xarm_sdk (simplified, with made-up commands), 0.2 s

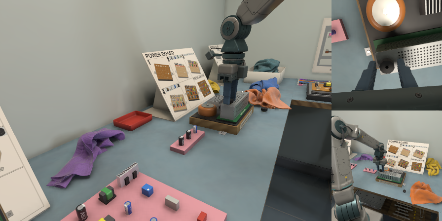R 496 31 910, 0 0 -100, -10 -99 0, 37. Base. Camera 309 660 1105, 56 -76 -35, -81 -58 -4
arm.set_servo_cartesian([495.8, 30.7, 910.1, -179.9, 0.0, -5.9])
arm.set_gripper_position(283)
base.move(0.0, 0.0, 0.0)

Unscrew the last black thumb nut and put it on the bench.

arm.set_servo_cartesian([495.8, 29.8, 910.3, -179.9, 0.0, -6.0])
